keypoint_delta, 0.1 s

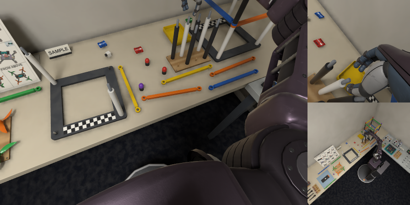R 138 330 592, 0 100 0, -61 0 79, 33, tips 13 16 105, 20 62 106, 5 63 105, -8 33 55, -18 32 50. Base. Head -23 60. Camera 1328, 0 87 49, 100 0 0

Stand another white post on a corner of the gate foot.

R501520500500501500499501499t500500500i500500500m500500500r500500500l500500500 B500500500
